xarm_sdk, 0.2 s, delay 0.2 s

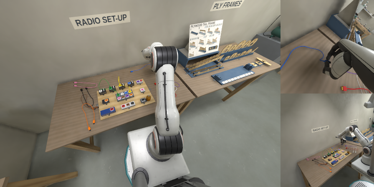R 752 -227 30, 4 0 -100, 24 -97 0, 0, tips 24 52 155, 27 81 156, 9 64 89, -14 61 79, -31 59 72. Base. Camera 13 138 715, 57 -14 -81, -25 -97 0
arm.set_servo_cartesian([751.7, -227.4, 30.2, 179.7, -2.1, 14.2])
arm.set_gripper_position(0)
arm.move_thumb(24.2, 51.9, 154.7)
arm.move_index(26.5, 81.1, 156.3)
arm.move_middle(9.2, 64.1, 88.8)
arm.move_ring(-14.3, 61.0, 79.4)
arm.move_little(-31.2, 59.2, 72.4)
base.move(0.0, 0.0, 0.0)

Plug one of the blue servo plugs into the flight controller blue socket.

arm.set_servo_cartesian([751.8, -227.1, 8.3, 179.8, -2.1, 14.2])
arm.set_gripper_position(3)
arm.move_thumb(26.0, 59.8, 151.3)
arm.move_index(27.7, 73.4, 152.3)
arm.move_ring(-14.5, 61.4, 79.0)
arm.move_little(-30.6, 59.1, 72.4)
